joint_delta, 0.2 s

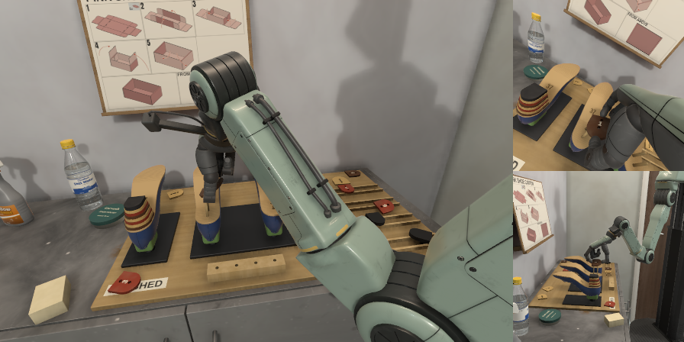R joints -23 17 121 -21 -103 37, 597 164 163, 7 14 -99, 93 -38 1, 29, tips 22 24 130, 22 90 132, 8 54 76, -14 52 68. Torso joints 623. Base. Camera 144 282 423, 80 -41 -43, -47 -88 -5

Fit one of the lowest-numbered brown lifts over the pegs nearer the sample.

R490505482496509518485t500508499i501491497m500500500r500500500 B500500500
